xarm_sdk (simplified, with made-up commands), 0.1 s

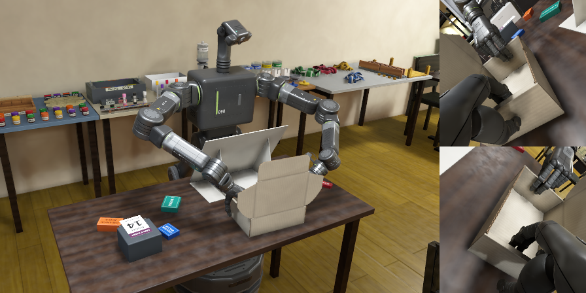R 491 -195 57, 1 -2 -100, 11 99 -2, 46, tips 15 19 124, 24 79 126, 6 80 125, -10 40 66, -21 39 60. L 511 58 50, 3 -29 -96, 1 96 -29, 5, tips 15 -44 122, 23 -64 125, 6 -65 124, -10 -43 56, -22 -41 51. Base. Camera 1576 -886 885, -80 45 -40, 48 88 3
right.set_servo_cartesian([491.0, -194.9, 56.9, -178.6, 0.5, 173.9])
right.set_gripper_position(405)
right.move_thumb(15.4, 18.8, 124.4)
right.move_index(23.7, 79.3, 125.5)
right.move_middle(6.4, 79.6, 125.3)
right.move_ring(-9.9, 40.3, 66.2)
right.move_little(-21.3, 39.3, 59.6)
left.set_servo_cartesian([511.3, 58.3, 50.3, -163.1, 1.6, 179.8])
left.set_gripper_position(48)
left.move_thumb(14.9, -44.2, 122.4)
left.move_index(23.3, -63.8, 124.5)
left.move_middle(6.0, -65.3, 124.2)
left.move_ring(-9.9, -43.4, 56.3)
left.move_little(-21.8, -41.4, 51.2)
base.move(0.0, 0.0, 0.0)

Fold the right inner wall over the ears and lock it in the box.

right.set_servo_cartesian([492.2, -195.1, 53.5, -177.7, 0.3, 173.9])
right.set_gripper_position(367)
right.move_thumb(15.4, 22.6, 124.4)
right.move_index(23.9, 78.0, 125.7)
right.move_middle(6.3, 78.7, 126.1)
right.move_ring(-10.0, 40.4, 65.5)
right.move_little(-20.9, 39.6, 58.8)
left.set_servo_cartesian([507.6, 60.4, 34.8, -164.1, -0.2, 179.7])
left.set_gripper_position(0)
left.move_thumb(16.6, -55.1, 117.9)
left.move_index(22.6, -59.2, 123.0)
left.move_middle(6.0, -60.4, 122.6)
left.move_ring(-10.0, -43.5, 55.7)
left.move_little(-21.4, -41.5, 51.3)
